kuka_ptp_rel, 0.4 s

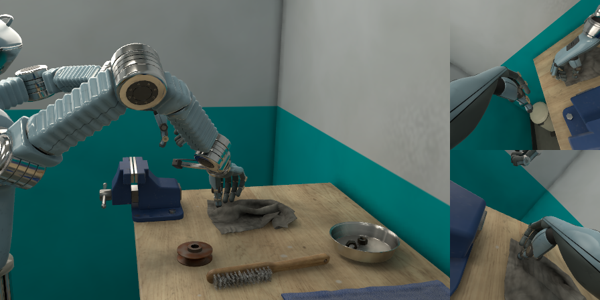R joints -21 134 -6 104 44 14 75, 543 -377 17, 0 1 -100, 95 32 0, 19, tips 16 70 127, 25 107 127, 7 106 127, -11 107 123, -28 110 106. L joints 109 30 -67 96 -119 70 -118, 550 -200 149, 0 0 -100, -82 57 -1, 33, tips 16 -64 127, 25 -113 127, 6 -114 127, -11 -115 122, -28 -118 106. Torso joints 287. Camera -475 -1026 500, 81 51 -27, 54 -84 3

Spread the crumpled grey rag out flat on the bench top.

R: PTP_REL {A1 4.94, A2 2.53, A3 -4.62, A4 0.85, A5 0.01, A6 1.71, A7 1.69}
R: GRIP(20.9)
L: PTP_REL {A1 -0.03, A2 0.12, A3 0.02, A4 0.16, A5 -0.01, A6 0.02, A7 0.06}
L: GRIP(33.2)
